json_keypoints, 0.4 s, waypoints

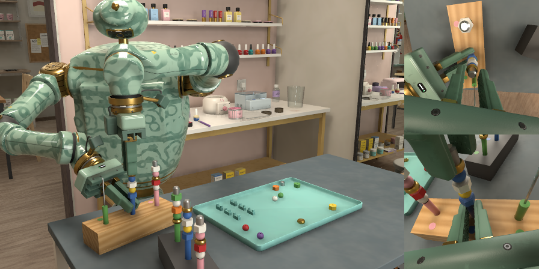R 611 142 68, 39 78 -49, 90 -45 1, 10. L 615 146 156, -1 0 -100, 87 48 -1, 21. Base. Camera 1378 374 410, -97 -9 -23, -9 100 -1
{"right": {"points": [563.8, 48.8, 127.6, 597.6, 148.5, 68.2, 624.2, 135.3, 68.6]}, "left": {"points": [616.6, 146.8, 275.6, 632.7, 156.4, 155.3, 596.9, 136.6, 155.9]}, "base": [0.0, 0.0, 0.000]}

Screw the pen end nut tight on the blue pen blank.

{"right": {"points": [563.3, 49.2, 128.5, 598.3, 148.1, 68.6, 622.5, 135.9, 68.7]}, "left": {"points": [616.5, 147.5, 275.2, 618.2, 167.6, 155.1, 610.6, 127.4, 155.3]}, "base": [-0.2, 0.4, -0.001]}
